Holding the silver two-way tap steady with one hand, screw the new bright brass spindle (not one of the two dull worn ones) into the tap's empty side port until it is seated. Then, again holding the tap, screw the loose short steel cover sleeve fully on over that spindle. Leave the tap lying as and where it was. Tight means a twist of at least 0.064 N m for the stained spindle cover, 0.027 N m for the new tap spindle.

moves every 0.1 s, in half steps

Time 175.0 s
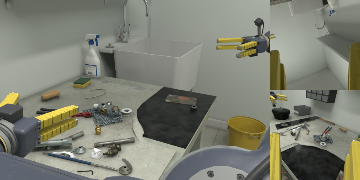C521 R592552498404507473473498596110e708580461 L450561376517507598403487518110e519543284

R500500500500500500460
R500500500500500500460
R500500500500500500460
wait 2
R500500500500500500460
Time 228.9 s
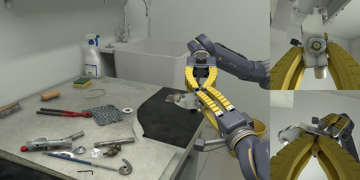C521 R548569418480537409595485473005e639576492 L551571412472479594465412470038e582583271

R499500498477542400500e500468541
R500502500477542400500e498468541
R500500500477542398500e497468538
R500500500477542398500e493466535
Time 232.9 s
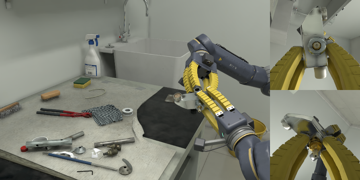C521 R548569418480537409584554504023e638582483 L551571412472479594465411470038e582583271

R500500498523460598500e493524453
R500500500519466583500e495520460
R500500498514474561477e495514470
R500502498508486533500
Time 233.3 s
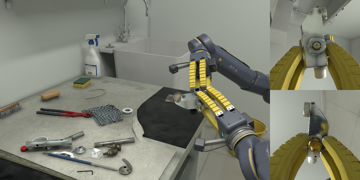C521 R548569418480537410538588528023e637586474 L551571412472479594465411470038e582583271

hold
hold
R498498500500500500500
hold
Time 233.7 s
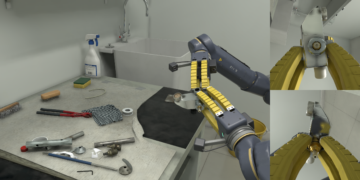C521 R548569418480538410528591532009e637587473 L551571412472479594465411470038e582583271

R500500500
hold
hold
hold
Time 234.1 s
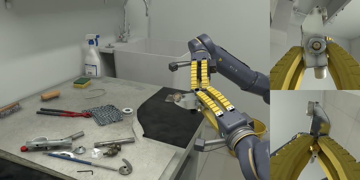C521 R548569418480538410528591532006e637587474 L551571412472479594465411470038e582583271

R500500500492514467500
R500500500485528435500
R500500500480536415500e505482538
R500500498478540404500e505480540
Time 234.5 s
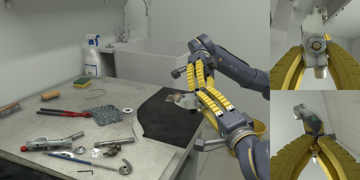C521 R548569418480538410567573515005e638584480 L551571412472479594465411470038e582583271

R499500498477542400500e503476546
R498500500477542400500e503472548
R500500500477542400500e502472544
R500500500477542398500e500472543
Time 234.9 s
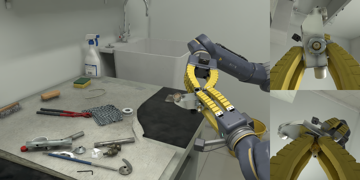C521 R548569418480537410598515485005e639578490 L551571412472479594465411470038e582583271

R500500500477542398500e500470541
R500500500477542400500e498470541
R500500500477542400500e498468541
R500500500477542398500e496466540
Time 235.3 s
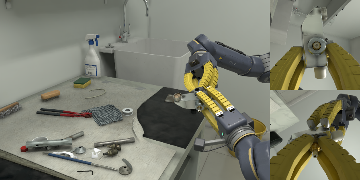C521 R548569418480537409563434459005e638571499 L551571412472479594465412470038e582583271

R500500500477542398500e495466538
R498500500477542398500e495466536
R498500500477542398500e493464535
R500500500477542398500e492464533
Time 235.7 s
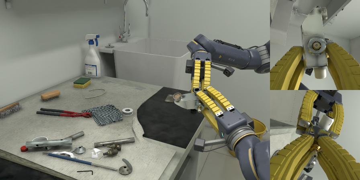C521 R548569418480537409485407465005e637564506 L551571412472479594465412469038e582583271

R500500500477542398500
R500500500477542400500
R500500500477542400500
R500500500477542398500
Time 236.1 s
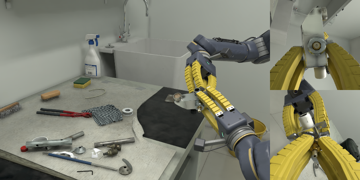C521 R548569418480537409418443495005e635555514 L551571412472479594464412470038e582583271

R499500498477542398500e486464523
R500500500478542402500e487466521
R500500500481534417500
R498500500486526437516
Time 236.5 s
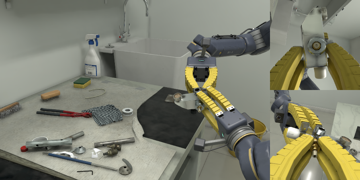C521 R548569418480538410403506524005e632548519 L551571412472479594465412470038e582583271

R499500498492514465500
hold
hold
R500500500
